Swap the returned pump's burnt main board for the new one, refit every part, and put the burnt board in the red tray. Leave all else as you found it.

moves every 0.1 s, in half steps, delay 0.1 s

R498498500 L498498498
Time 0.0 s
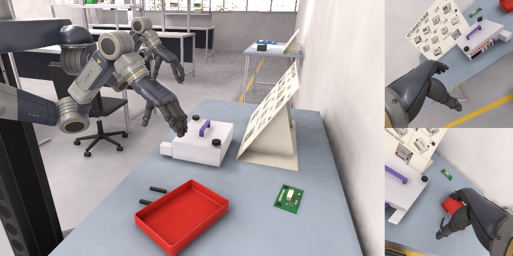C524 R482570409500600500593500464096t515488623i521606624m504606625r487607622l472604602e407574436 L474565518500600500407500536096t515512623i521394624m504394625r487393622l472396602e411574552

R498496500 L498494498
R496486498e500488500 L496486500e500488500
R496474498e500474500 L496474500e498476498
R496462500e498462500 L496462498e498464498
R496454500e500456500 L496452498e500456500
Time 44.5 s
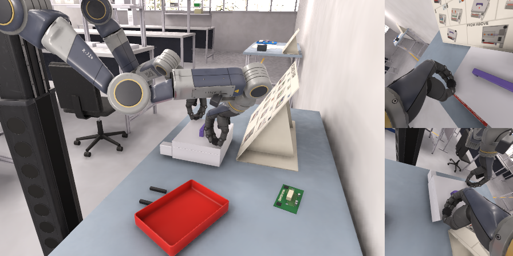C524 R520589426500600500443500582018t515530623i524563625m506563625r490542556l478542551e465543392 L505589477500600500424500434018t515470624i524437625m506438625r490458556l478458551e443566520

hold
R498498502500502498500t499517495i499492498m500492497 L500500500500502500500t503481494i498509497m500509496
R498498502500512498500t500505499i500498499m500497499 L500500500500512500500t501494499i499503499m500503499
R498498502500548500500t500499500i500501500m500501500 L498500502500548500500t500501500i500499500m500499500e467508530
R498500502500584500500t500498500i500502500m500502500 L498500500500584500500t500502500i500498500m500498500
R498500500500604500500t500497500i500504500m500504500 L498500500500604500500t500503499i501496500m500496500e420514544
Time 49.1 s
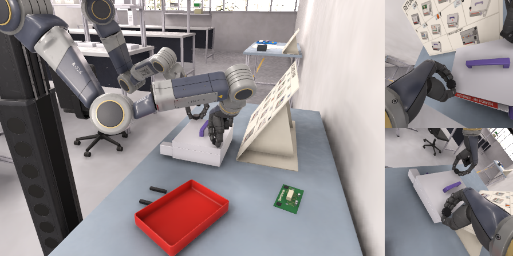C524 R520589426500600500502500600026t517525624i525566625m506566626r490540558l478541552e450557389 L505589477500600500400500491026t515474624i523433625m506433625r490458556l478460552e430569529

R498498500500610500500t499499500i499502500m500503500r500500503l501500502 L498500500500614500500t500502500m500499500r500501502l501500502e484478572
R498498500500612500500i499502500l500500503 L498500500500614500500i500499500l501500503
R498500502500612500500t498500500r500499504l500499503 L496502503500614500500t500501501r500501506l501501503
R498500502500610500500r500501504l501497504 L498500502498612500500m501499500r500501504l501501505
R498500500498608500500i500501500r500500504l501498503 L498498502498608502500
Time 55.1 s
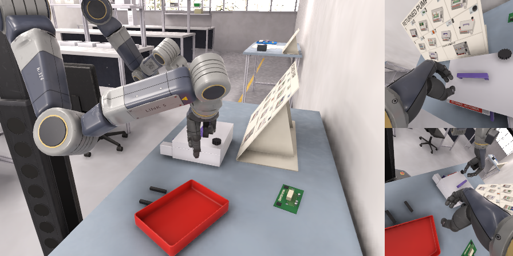C524 R501578391501600500499500600037t515521624i524572625m506573625r490540566l479539559e434555363 L509581464500600500402500482014t516465623i523437624m506436624r490459565l478461559e451562524

R471490450500558502500e431512475 L507500472500534500500
R489496482500578500500e436534517 L507500472498536500500
R496498501500590500500e441546545 L508498474498536500500i500499500
R499498504500594500500 L508498474500536498500
R498498502500596500500 L506500475500534498500
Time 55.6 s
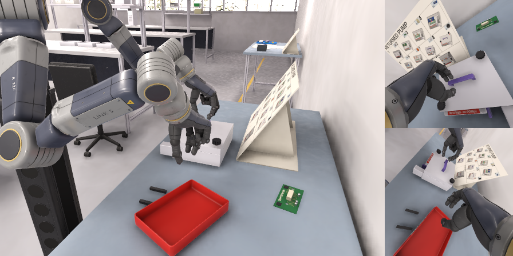C524 R497577384500600500566500575037t515521624i524572625m506573625r490540566l479539559e417564368 L511581456500600500401500516025t515473624i524433625m506433625r490460566l478461560e454559526

R498498502500596500500 L506500475498530500500
R498498502500594500500 L503498483498522500500
R498500502498594500500 L501498492500512500500
R498500502498596502500
R498500502500592500500
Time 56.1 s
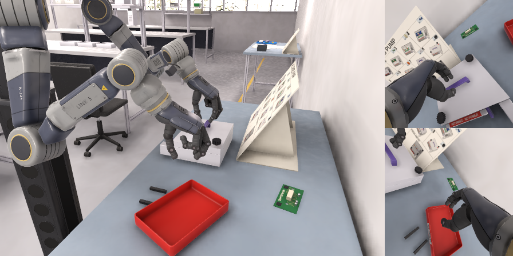C524 R497577384500600501600500495037t515521624i524572625m507573625r490540566l479539559e409572387 L512581452500600501405500533025t515473624i524433625m506433625r490460566l478461560e456558527

R498498502498562500500
R498500502498524500500
R498500500
R498500500500500500500
hold
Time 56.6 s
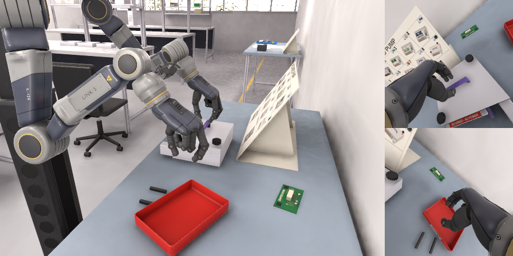C524 R497577384501600500594500467037t515521624i524572625m507573625r490540566l479539559e410572389 L512581452500600500405500532025t515473624i524433625m506433625r490460566l478461560e456558527

hold
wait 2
L498510500
L498520498
L498524500498500498500
L498524500t500495500i500503500m500503500
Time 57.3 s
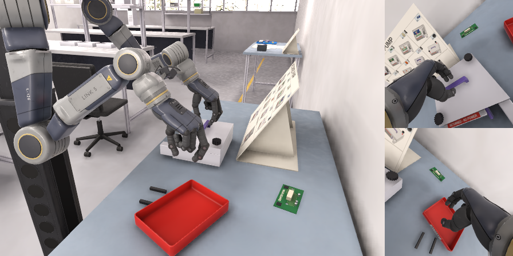C524 R497577384500600500595500468037t515521624i524572625m507573625r490540566l479539559e410572389 L512584451500600500405500532025t515473624i524433625m506433625r490460566l478461560e453559527

L498520500i500504500m500504500
L498514500t500495500i500504500m500504500
Lt500495500i500504500m500504500
Lt500496500i500504500m500504500
Lt500496500i500504500m500504500
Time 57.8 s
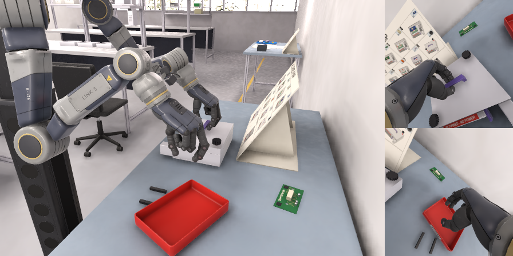C524 R497577384500600500595500468037t515521624i524572625m507573625r490540566l479539559e410572389 L512588451500600499405500532013t515467625i524439625m506439625r490460566l478461560e452560527

Lt500501500i500505500m500504500
Lt500497499i500501500m500501500
Lt501490497i499503499m500503499r500500498l501500498
Lt502483494i498505497m500504497r500500497l501500497
Lt502483494i498506497m500506496
Li499508498m500507497r500500497l501500497
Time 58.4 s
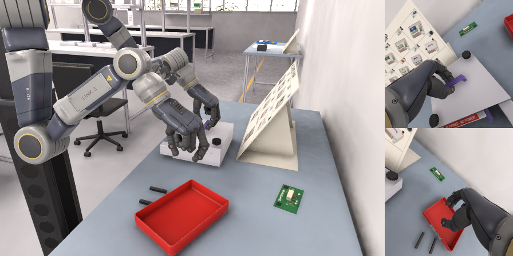C524 R497577384500600500595500468037t515521624i524572625m507573625r490540566l479539559e410572389 L512588451500600499405500532010t515465624i523440625m506440625r490460564l479461558e452561527

Lt501485495i499508498r500500497
L500498502l501500497
Lr500500497
L498498502
Lr500500497l500500498
hold
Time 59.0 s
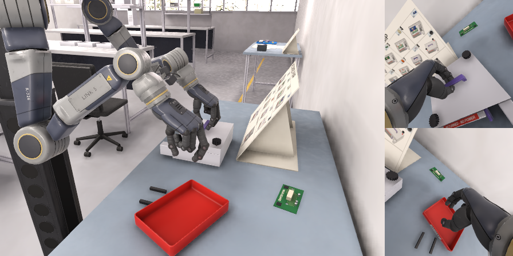C524 R497577384500600500595500468037t515521624i524572625m507573625r490540566l479539559e410572389 L512588451500600499405501532009t515465624i523441625m507440625r491460559l479461553e451561527

hold
L498492502m499507497r499499499l500499499
L498488502
L498488500
L498492500r500499499l500499499
L498492500
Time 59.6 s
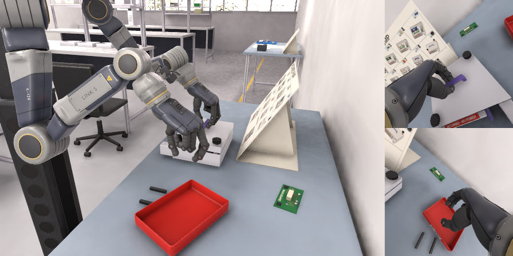C524 R497577384500600500595500468037t515521624i524572625m507573625r490540566l479539559e410572389 L512586452500600499405501532009t515465624i523441625m506440625r490459557l479460552e452560527

L498492500
L498494500r500498499l500499499
L498496500
hold
hold
